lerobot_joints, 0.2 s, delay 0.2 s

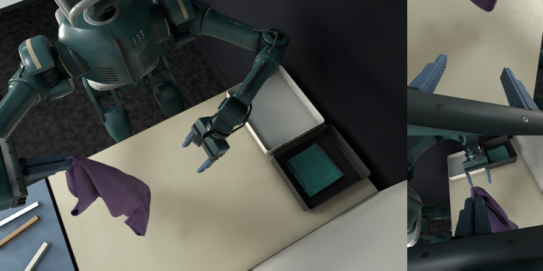R joints 104 41 -44 65 -54 107 -33, 462 -203 1283, 1 82 -58, 100 -3 -3, 3. L joints 86 40 -75 100 107 -72 -30, 466 53 979, 0 -58 -82, -100 -2 1, 82. Torso joints 317. Base. Camera 747 -44 1807, -36 17 -92, 47 88 -2
{"right_j1.pos": 103.9, "right_j2.pos": 40.6, "right_j3.pos": -44.3, "right_j4.pos": 65.3, "right_j5.pos": -54.1, "right_j6.pos": 106.9, "right_j7.pos": -32.8, "right_grip.pos": 2, "left_j1.pos": 86.3, "left_j2.pos": 40.2, "left_j3.pos": -75.0, "left_j4.pos": 100.1, "left_j5.pos": 107.2, "left_j6.pos": -72.3, "left_j7.pos": -29.7, "left_grip.pos": 74, "t1.pos": 317.4, "forward.pos": 0.0, "left.pos": 0.0, "turn_left.pos": 0.0}

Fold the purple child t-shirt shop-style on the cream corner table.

{"right_j1.pos": 103.9, "right_j2.pos": 40.6, "right_j3.pos": -44.3, "right_j4.pos": 65.3, "right_j5.pos": -54.0, "right_j6.pos": 106.9, "right_j7.pos": -32.8, "right_grip.pos": 0, "left_j1.pos": 86.3, "left_j2.pos": 40.3, "left_j3.pos": -75.0, "left_j4.pos": 100.2, "left_j5.pos": 107.2, "left_j6.pos": -72.3, "left_j7.pos": -29.7, "left_grip.pos": 74, "t1.pos": 317.4, "forward.pos": -0.1, "left.pos": 0.0, "turn_left.pos": 0.0}
